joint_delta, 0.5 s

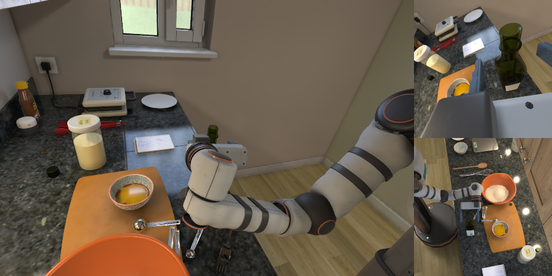R joints 32 -8 80 -78 -99 73, 467 -332 215, 1 -93 -37, -100 1 -4, 96. Torso joints 870. Camera 552 118 532, -22 -82 -54, -98 19 11

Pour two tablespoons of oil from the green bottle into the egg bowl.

R480479489486507505500
